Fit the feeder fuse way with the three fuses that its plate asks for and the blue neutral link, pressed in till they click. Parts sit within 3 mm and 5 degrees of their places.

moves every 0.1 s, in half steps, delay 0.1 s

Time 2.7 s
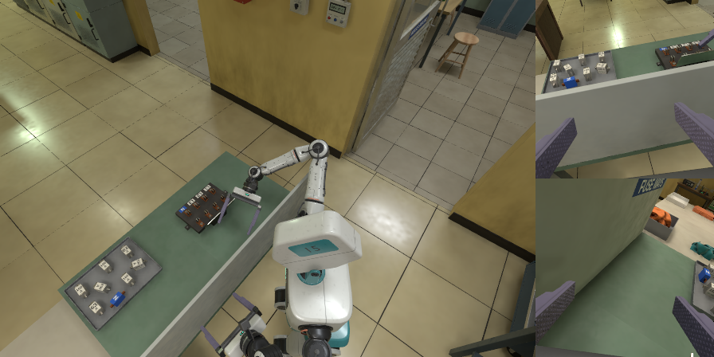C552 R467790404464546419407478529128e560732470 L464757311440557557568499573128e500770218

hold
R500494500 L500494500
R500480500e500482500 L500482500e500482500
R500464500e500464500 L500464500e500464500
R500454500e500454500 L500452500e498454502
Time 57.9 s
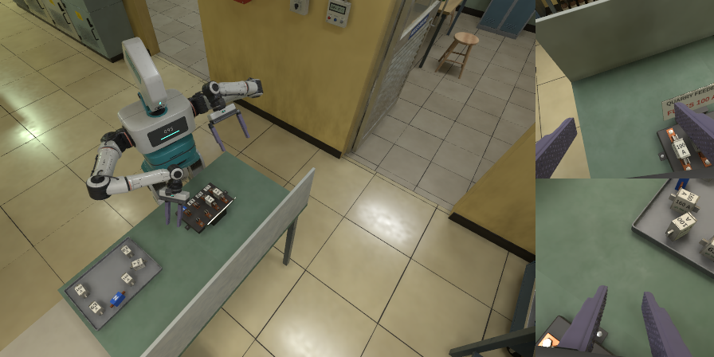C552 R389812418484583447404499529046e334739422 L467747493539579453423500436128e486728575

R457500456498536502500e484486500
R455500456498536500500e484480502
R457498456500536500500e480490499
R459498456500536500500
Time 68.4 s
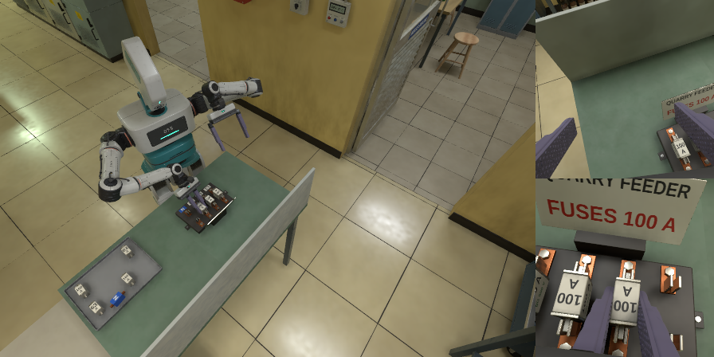C552 R421828451544583465438500422029e344744424 L467747494539579453423500436128e486728575

R500502502
R500498502
R500494502
hold
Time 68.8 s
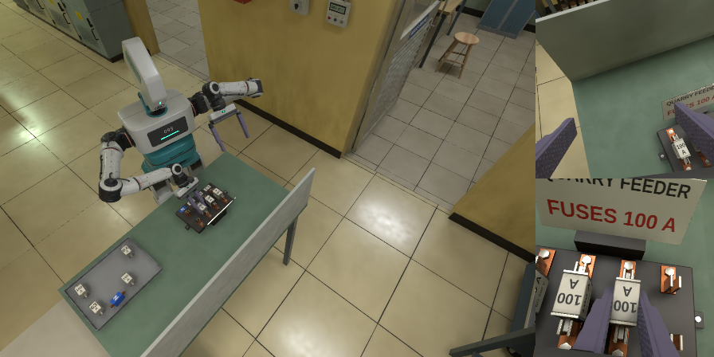C552 R421828451544583465438500422029e343744424 L467747493539579453423500436128e486727575

hold
R500498500500500500517
hold
R500500500
hold
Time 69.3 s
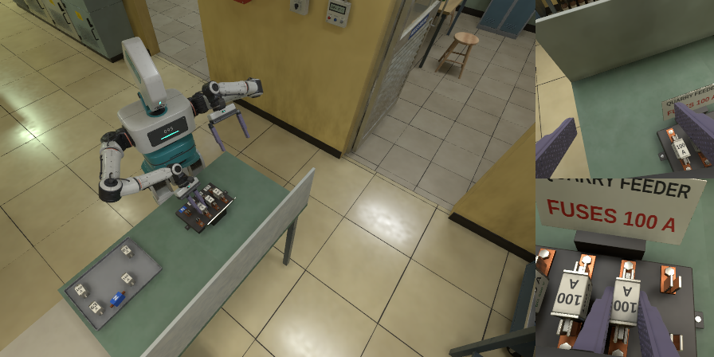C552 R421828451544583465438500422029e344744424 L467747493539579453423500436128e486727575

hold
R498498500
R498494500
R498486502
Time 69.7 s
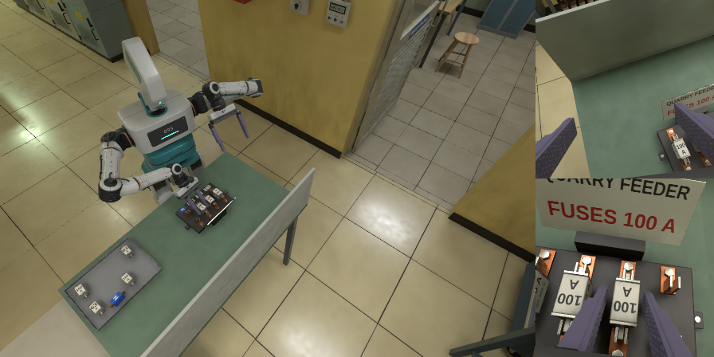C552 R421828451544583465438501422046e343744424 L467747493539579453423500436128e486727575

R498468502
R496452501e488462502
R489440494500504500500
R482434483500508500500
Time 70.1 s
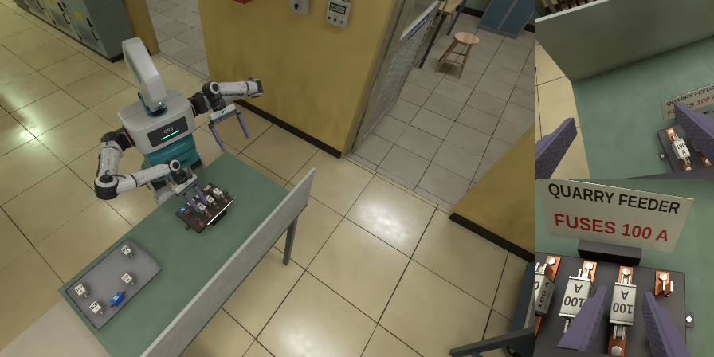C552 R420820451544583465438501422046e342739424 L467748493539579453423500436128e486728575

R466456455500518500500
R451484427500528500500e444488493
R443498414500534500500
R439500409498536500485
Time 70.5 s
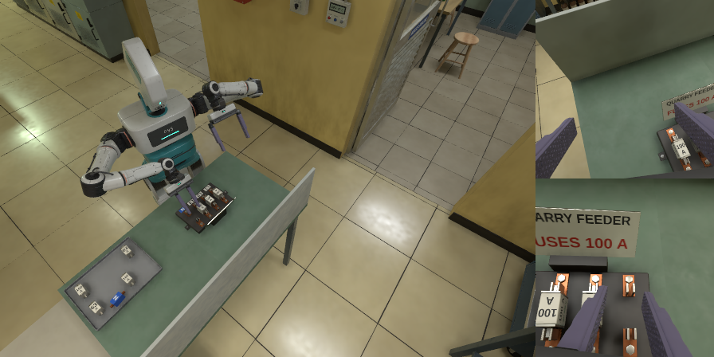C552 R412812440539583459426501433046e332734423 L467747493539579453423500436128e486728575

R437502409498536502500
R439502411498536502500e446506497
R439500411500538500500e449502501
R439498411498538500500e451504502
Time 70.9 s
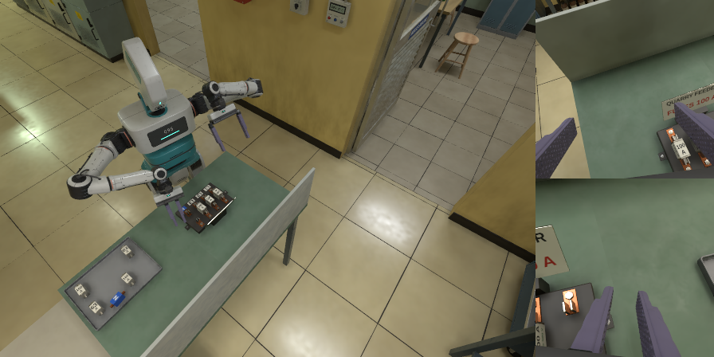C552 R397812418524582449409501458031e315736422 L467747493539579453423500436128e486728575

R439500413498536500500e455508502
R439500413498536500500e461510503
R439500413500536502500e465508503
R439500413500536502500e471506504
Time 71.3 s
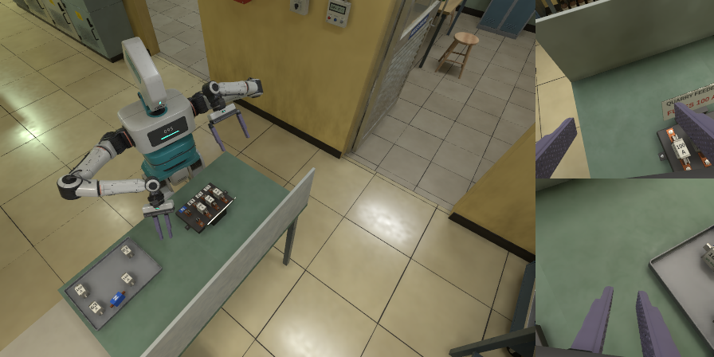C552 R384812398509582444401500485031e306738422 L467747493539579453423500436128e486728575

R439500413498536500500e473504505
R439500413498536500500
R439500415498536502500
R438500417498534502500
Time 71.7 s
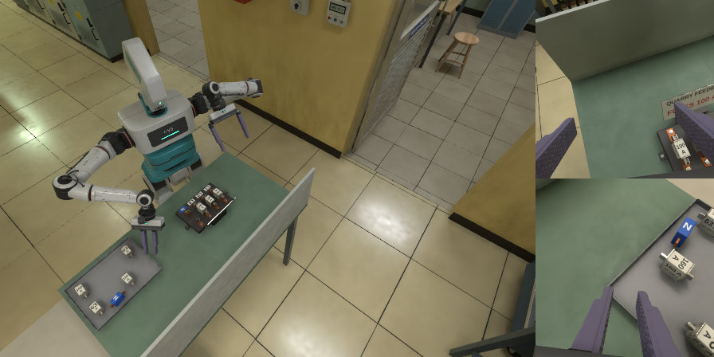C552 R372812382495582443400500508031e303739423 L467747493539579453423500436128e486728575

R439500415498534500500
R439500415498536500500e504502499
R439504415498534500500e510500497
R440506417498530500500
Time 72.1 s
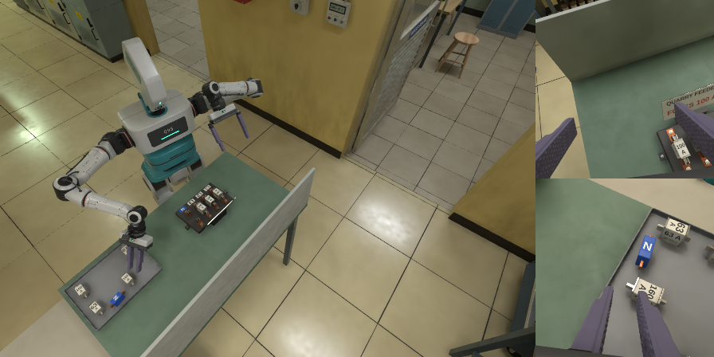C552 R357813361479582446407500537031e303740423 L467747493539579453423500436128e486728575

R444516422498524500500
R451524429498516500500
R463528443498508500500
R473526458
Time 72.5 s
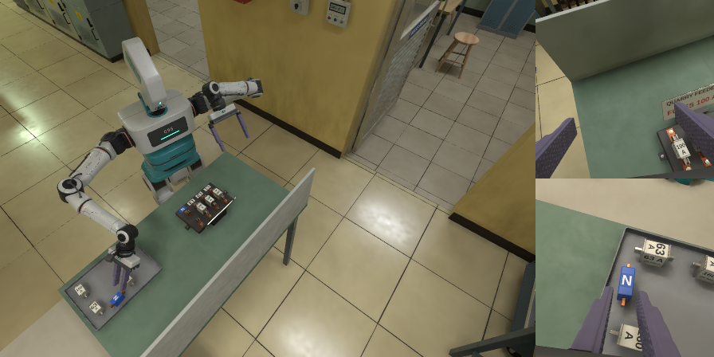C552 R347816347472582450413500549031e305743422 L467747493539579453423500436128e486728575

R484520472500500502500
R490512483
R497506494498500500500
hold
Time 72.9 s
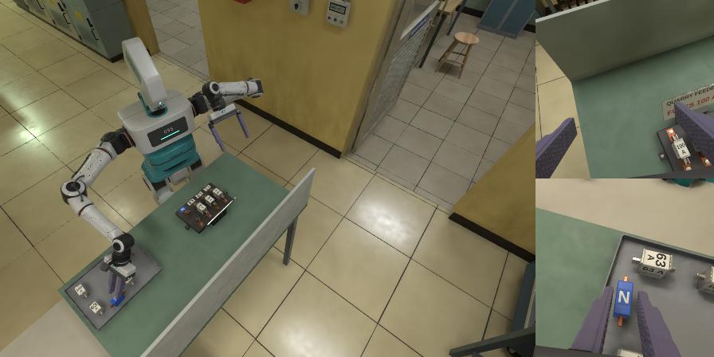C552 R343820341471581449413500550031e307746421 L467747493539579453423500436128e486728575

R500500500
hold
R500502500
R500506500
R498512498
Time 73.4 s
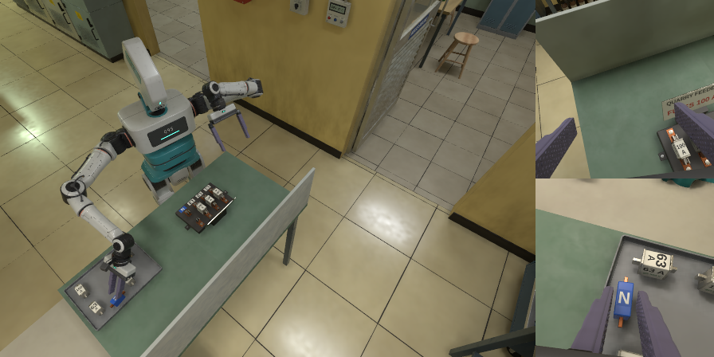C552 R343821341471581449413501550031e307746421 L467747493539579453423500436128e486728575

R495522493
R493532489502500500500
R495536489
R495534491
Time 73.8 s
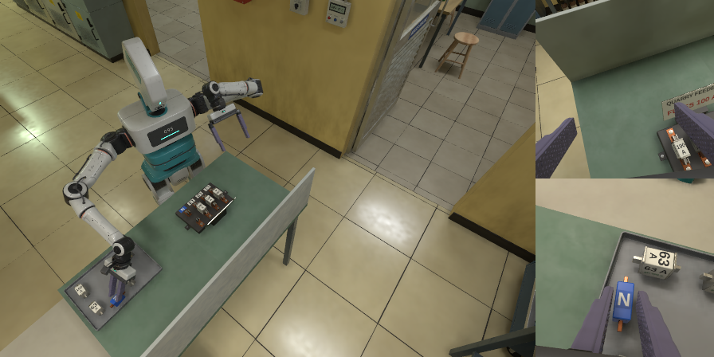C552 R342827339471581450414500550031e309749421 L467747493539579453423500436128e486728575

R495532493
R497528494
R499522496
R498516498
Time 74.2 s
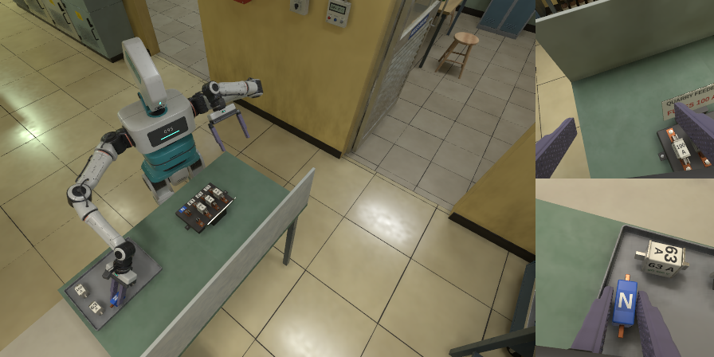C552 R341833338471581450414500550031e310752420 L467747493539579453423500436128e486728575

hold
hold
R502500500500500500469
hold
hold
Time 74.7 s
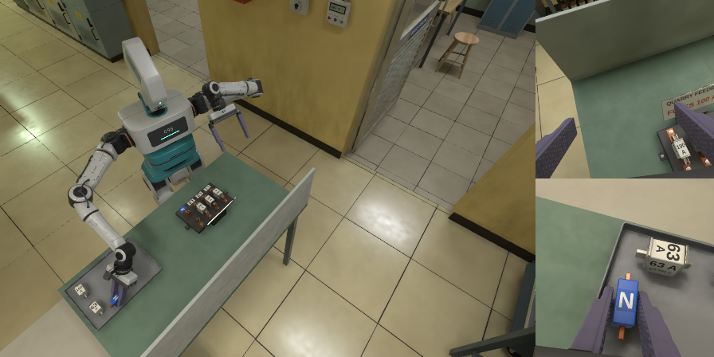C552 R341834338471581450414500550031e310752420 L467747493539579453423500436128e486728575

hold
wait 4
R500492502
R500480502
R500462500e496480499
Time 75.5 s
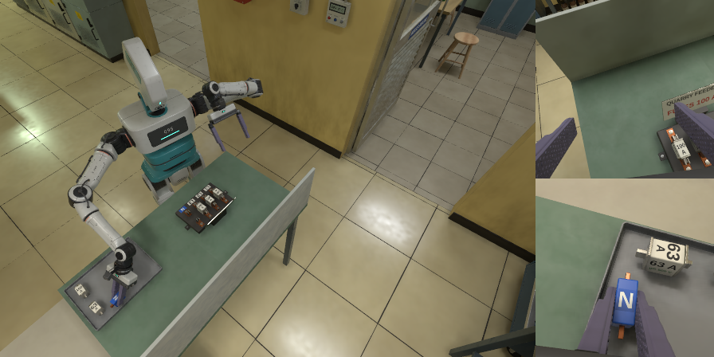C552 R341834338471581450414500550024e310752420 L467747493539579453423500436128e486728575

R500448500e494472501
R500430500
R503420504500498500500
R517426522500490500500
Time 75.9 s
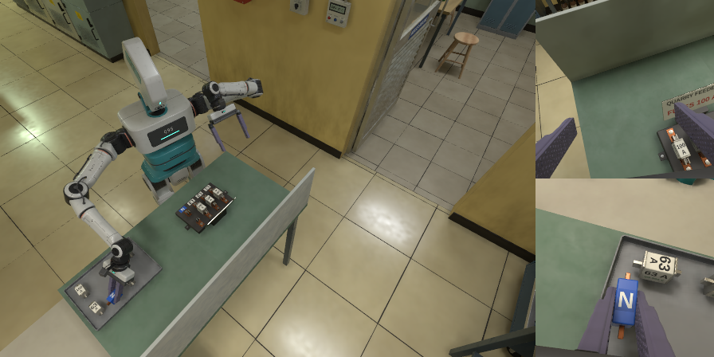C552 R342820338471581449413500550024e307745421 L467747493539579453423500436128e486728575

R532444545500480502500
R544470562500472502500
R555490574500468500500
R560500581500466500500e470492510
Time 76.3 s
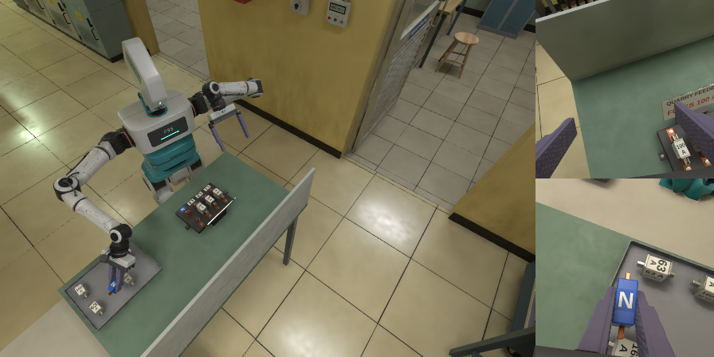C552 R348810347478581446407500538024e301742423 L467747493539579453423500436128e486728575

R561502585502464500500e477490509
R561502585502464500500
R561502585502464500500
R561502585502464500500
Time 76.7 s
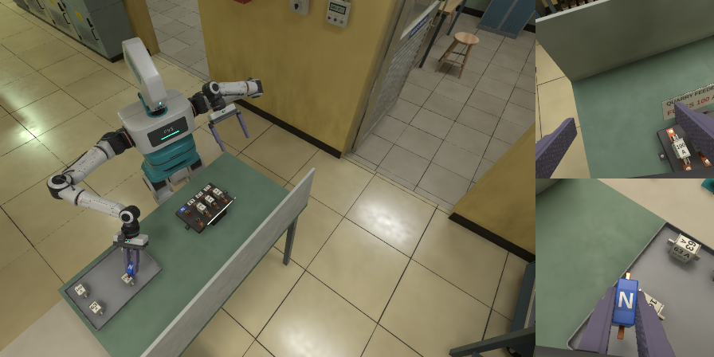C552 R363810367495581441400500508024e295740425 L467747493539579453423500436128e486728575

R561500585502464500500
R561500587502462498500e506492501
R563502587500462498500
R563500587500464500500
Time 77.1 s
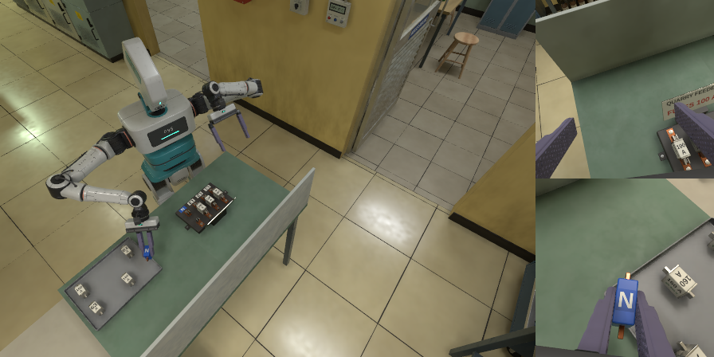C552 R374810384509581442401500484024e295740425 L467747493539579453423500436128e486728575

R561500587502464500500
R561500587502464500500e525492493
R561500589500462500500e531486494
R561500589500462500500e535488493
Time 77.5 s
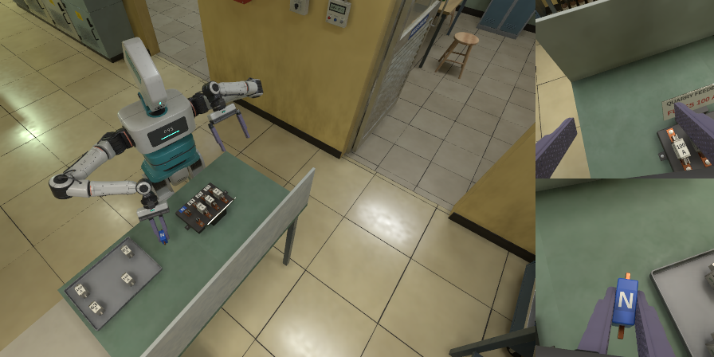C552 R389810405526581448411500455024e301738423 L467747493539579453423500436128e486728575

R559500587502464498500e537494493
R557500584502466498500e541494493
R554502580500468500500e547492494
R547506571500472500500e547494496
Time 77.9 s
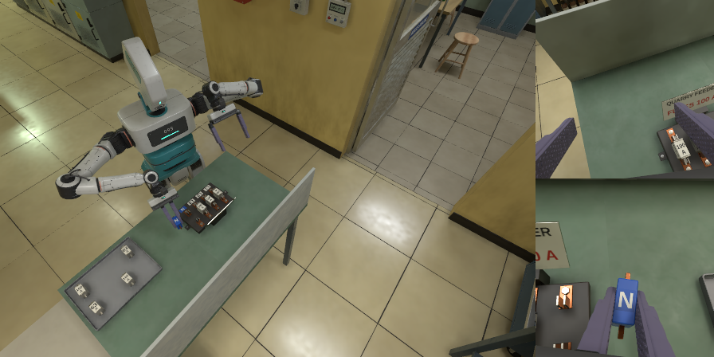C552 R402811424539581457426500433024e311736422 L467747493539579453423500436128e486728575

R540510560502478500500e545496498
R534520551502484500500
R527528540500490500500
R517524526
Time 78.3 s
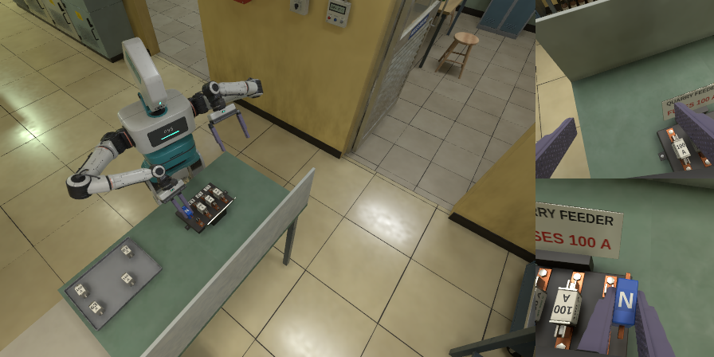C552 R410814437545582463437500422024e322737421 L467747493539579453423500436128e486728575

R508516513
R503508506
hold
R500500500
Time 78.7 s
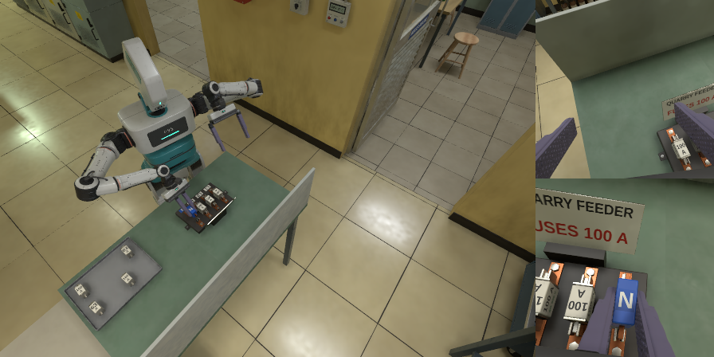C552 R412817440545581464438500422024e324738421 L467747493539579453423500436128e486728575

hold
R500502500
R498508498500500498500
R498516498500498498500
R500524500
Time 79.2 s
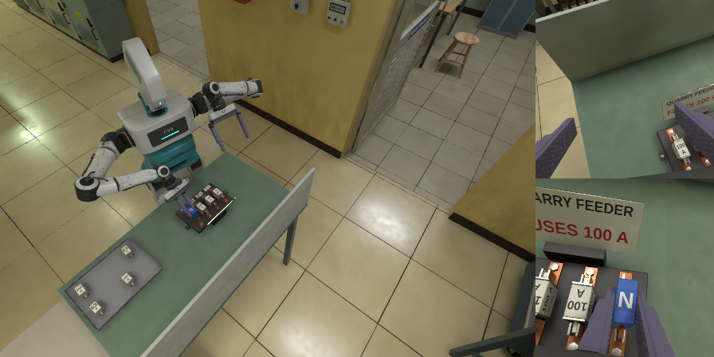C552 R412818439546581464438500422024e324739421 L467747493539579453423500436128e486728575

R500530498
R500532500e512514500
R500528500
R500524502
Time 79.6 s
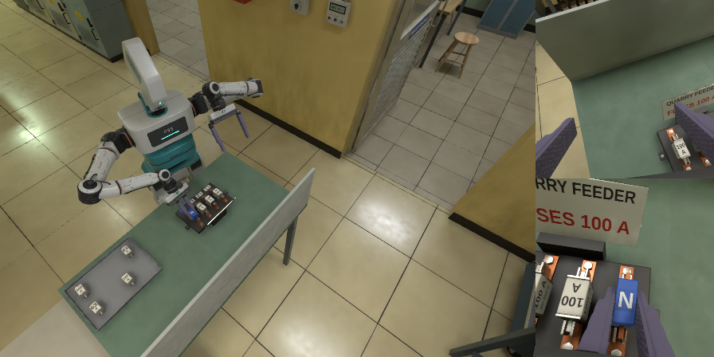C552 R412825439546581464438500421024e325742421 L467747493539579453423500436128e486728575

R500522500
R500516500
R500514500
hold
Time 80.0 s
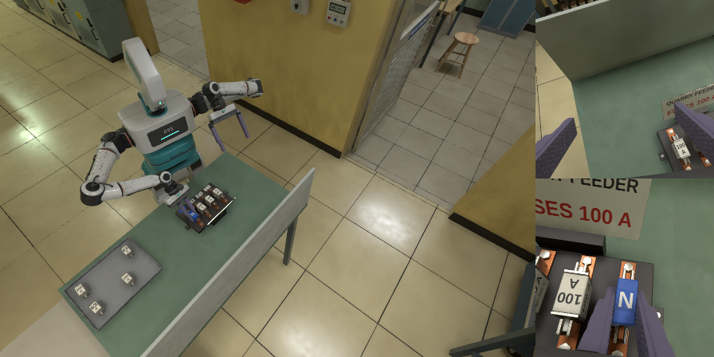C552 R412828439547581464438500421024e326745420 L467747493539579453423500436128e486728575

hold
hold
R498516500
R498522500504500503500
R498526500
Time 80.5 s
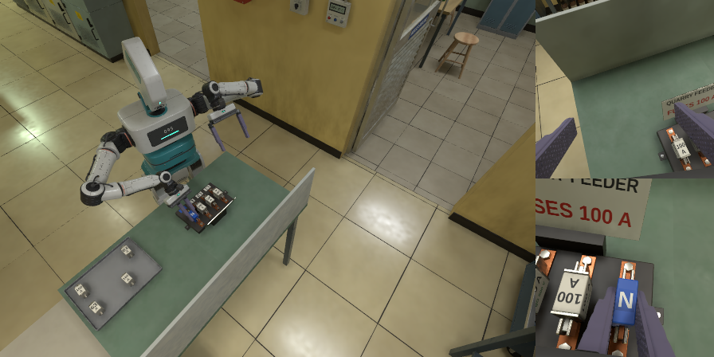C552 R412828439546581464438500421024e326746420 L467747494539579453423500436128e486728575

R498530500504500503500
R498532500
R498530500
R498524500
R498514500502500502500
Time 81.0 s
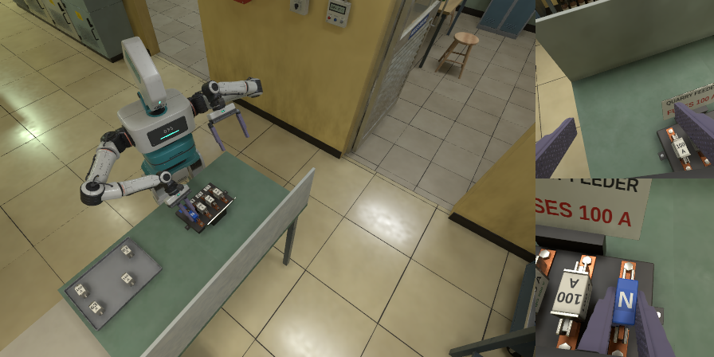C552 R412828439546581464438500421024e326746420 L467747494539579453423500436128e486728575

R498508500502500500500
R498502500
R498498500500500500500
R500496500
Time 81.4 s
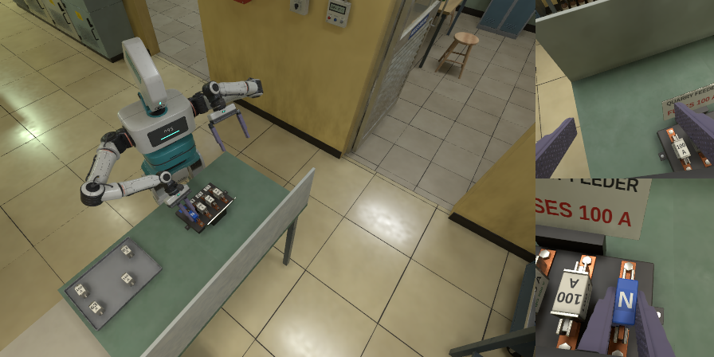C552 R412828439546581464438500421024e326746420 L467747493539579453423500436128e486728575

hold
hold
R500498500500500500523
R500500500e502492500
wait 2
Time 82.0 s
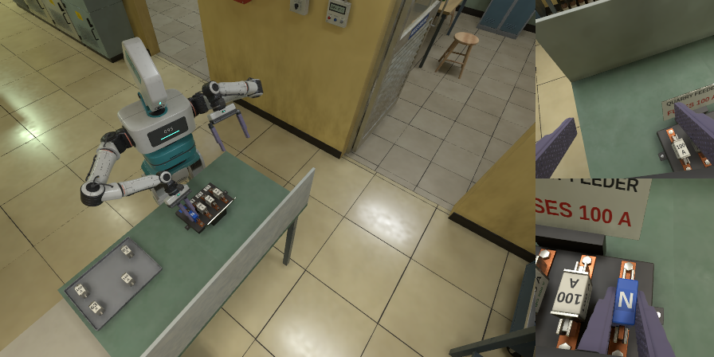C552 R412828439546581464438500421040e326745420 L467747493539579453423500436128e486728575

hold
R500498500
R498492500
R496484501
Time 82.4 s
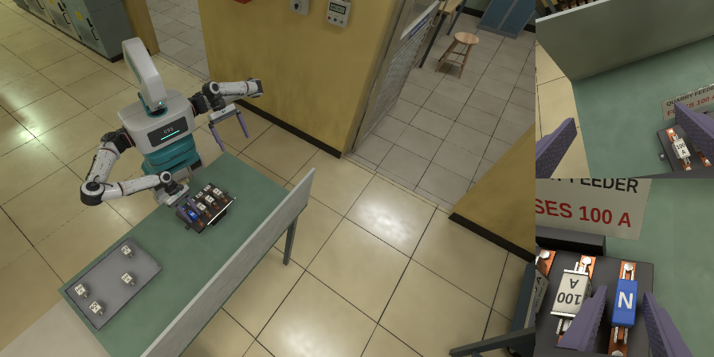C552 R412828439546581464438500421047e326745420 L467747493539579453423500436128e486728575

R493470505
R493452505
R496434503e483456506
R498424502e481450508
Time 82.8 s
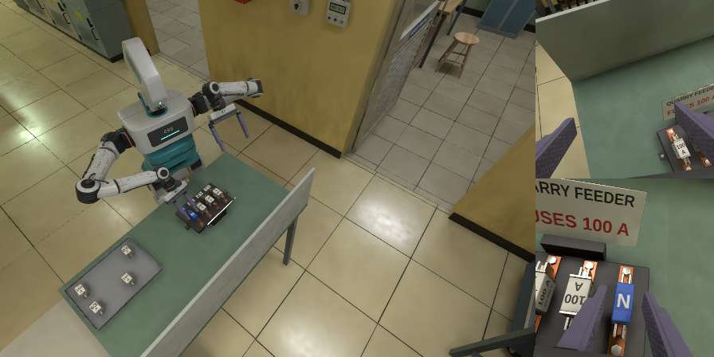C552 R411818440547581464438500421047e323739421 L467747493539579453423500436128e486728575

R502430498e483458508
R507444495e487468506
R507462495e493478505
R504476497
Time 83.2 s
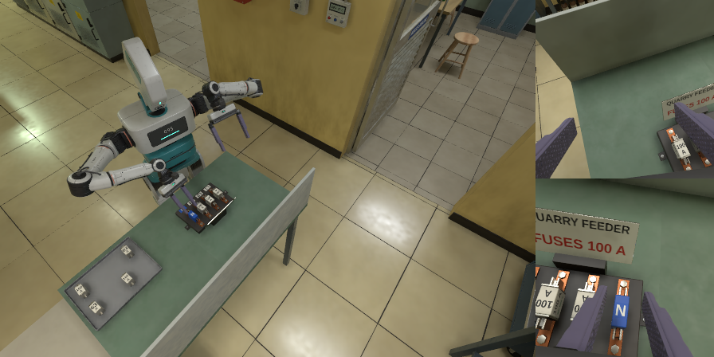C552 R411805439546581464438500421047e320731423 L467747493539579453423500436128e486728575

hold
R500498500
hold
hold
